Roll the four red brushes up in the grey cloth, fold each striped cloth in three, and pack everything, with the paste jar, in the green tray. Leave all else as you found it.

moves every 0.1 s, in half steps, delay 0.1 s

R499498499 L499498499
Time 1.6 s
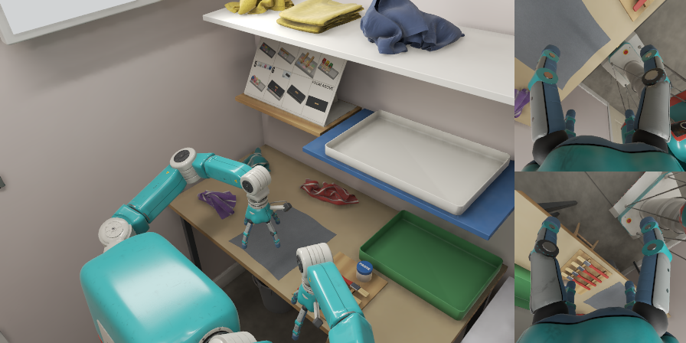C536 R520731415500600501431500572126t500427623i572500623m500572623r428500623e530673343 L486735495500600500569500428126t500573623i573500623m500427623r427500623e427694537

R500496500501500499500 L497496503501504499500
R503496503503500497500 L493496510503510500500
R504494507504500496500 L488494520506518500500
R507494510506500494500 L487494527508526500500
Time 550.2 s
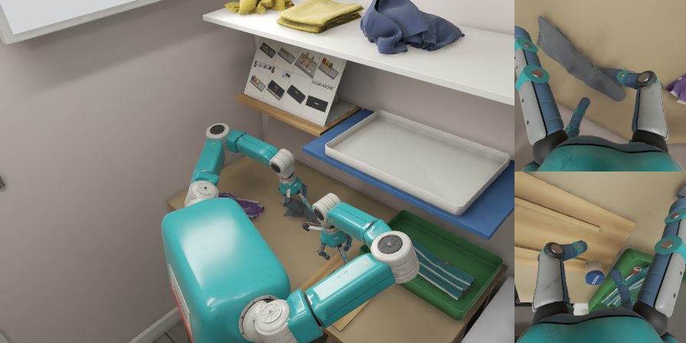C536 R545757492516598508592482535052t500467623i596500608m500532623r406500610e567689424 L517760561522597511423524441053t500533623i596500608m500467623r404500608e446707598

hold
hold
R499496499 B500500501
B500500510
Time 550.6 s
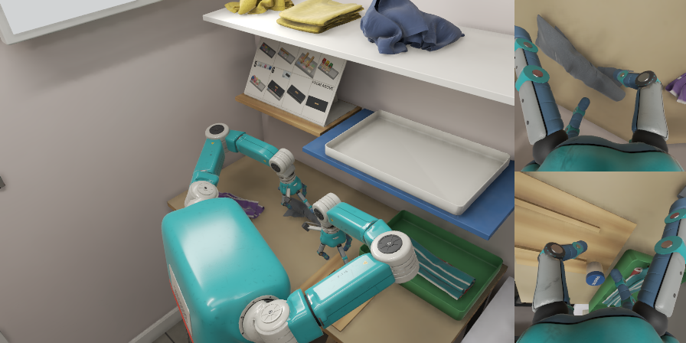C536 R545757492516598508592483535052t500467623i596500608m500532623r406500610e567689424 L517760561522597511423524441053t500533623i596500608m500467623r404500608e446707598

B500500527
B500500545
R496498501 L494498500 B500502556
B500504561
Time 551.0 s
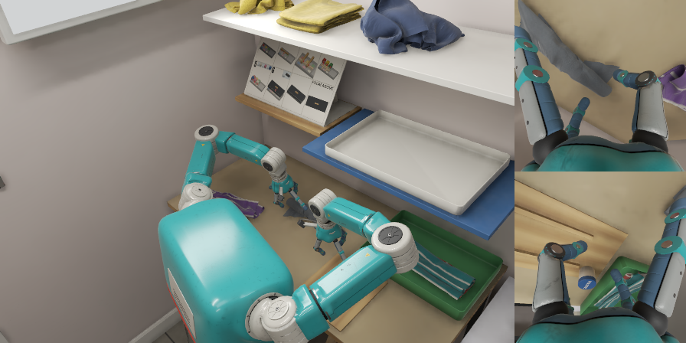C536 R540757501515598510588482545052t500467623i596500608m500532623r406500610e570689436 L504760566521597513430524432053t500533623i596500608m500467623r404500608e430707595

R500498503 L499498501 B500505560
B500508550
B500510535
R501498499 L503498500 B500512518
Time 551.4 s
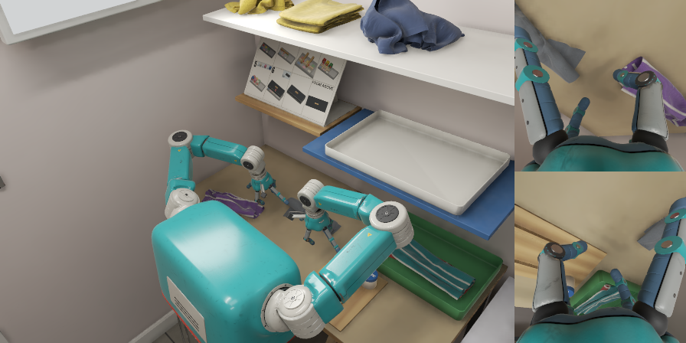C536 R532757513513598512580482558052t500467623i596500608m500532623r406500610e572689453 L487760571519597516442524423053t500533623i596500608m500467623r404500608e409707588

hold
R500496494 L500496497
hold
hold
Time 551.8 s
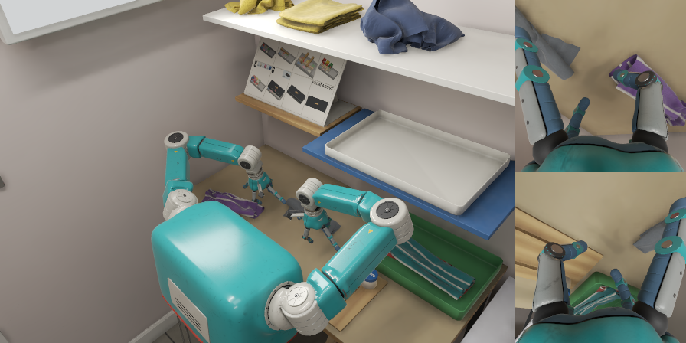C536 R532757513513598512579482559052t500467623i596500608m500532623r406500610e572689454 L487760572518597517442524422053t500533623i596500608m500467623r404500608e408707588

hold
R497498500
hold
hold
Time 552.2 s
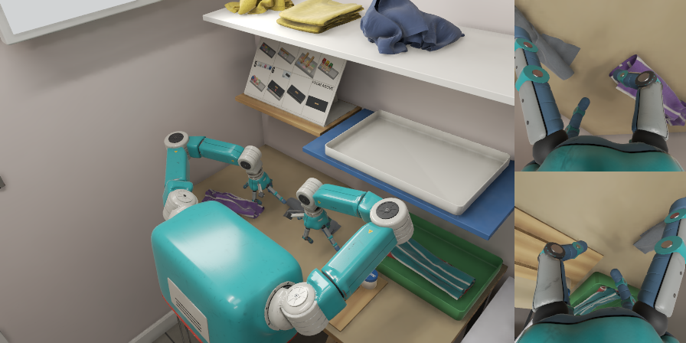C536 R532757513513598512579483559052t500467623i596500608m500532623r406500610e572689454 L487760572518597517442524422053t500533623i596500608m500467623r404500608e408707588

R501498496501506501500 L497498500500492500500 B500500500
R504496490501512501500 L494498500497484500500
R509496486500518503500 L492500500496476501500
R509496483501524504500 L490500501496470501500
